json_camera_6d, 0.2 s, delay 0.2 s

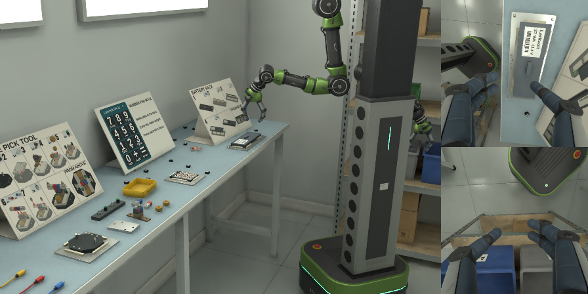R 1064 8 2620, 0 95 31, -93 -12 36, 43, tips 0 -30 145, 12 29 147, -12 29 147. L 166 -143 2445, 4 95 31, -90 -10 42, 52, tips 0 35 146, 12 -34 146, -12 -34 147. Base. Camera 1632, 0 -95 -31
{"right": {"position": [1.064, 0.008, 2.620], "rotation": [-0.377, 0.288, -0.880, -0.926, -0.115, 0.359], "gripper": 0.043, "thumb": [0.000, -0.030, 0.145], "index": [0.012, 0.029, 0.147], "middle": [-0.012, 0.029, 0.147]}, "left": {"position": [0.166, -0.143, 2.445], "rotation": [-0.429, 0.294, -0.854, -0.902, -0.096, 0.420], "gripper": 0.052, "thumb": [0.000, 0.035, 0.146], "index": [0.012, -0.034, 0.146], "middle": [-0.012, -0.034, 0.147]}, "base": [0.000, 0.000, 0.000]}

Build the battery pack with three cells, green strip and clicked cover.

{"right": {"position": [1.064, 0.008, 2.621], "rotation": [-0.377, 0.288, -0.880, -0.926, -0.115, 0.359], "gripper": 0.043, "thumb": [0.000, -0.030, 0.145], "index": [0.012, 0.029, 0.146], "middle": [-0.012, 0.029, 0.146]}, "left": {"position": [0.176, -0.156, 2.436], "rotation": [-0.429, 0.295, -0.854, -0.902, -0.091, 0.422], "gripper": 0.052, "thumb": [0.000, 0.035, 0.146], "index": [0.012, -0.034, 0.146], "middle": [-0.012, -0.034, 0.147]}, "base": [0.000, 0.000, 0.000]}
